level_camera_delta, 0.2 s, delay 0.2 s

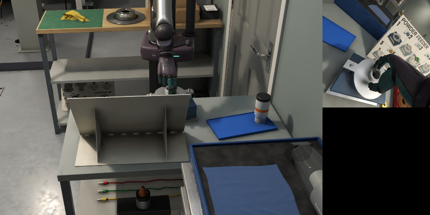R 36 831 1470, -1 100 0, 11 0 -99, 51, tips 15 13 124, 24 80 126, 6 80 125, -10 40 62, -22 40 57. Base. Camera 958, 0 53 85, 100 0 0

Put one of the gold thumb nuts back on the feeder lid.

R497480500500500500499i500500500m500500500r500500503l500500502 B500500500
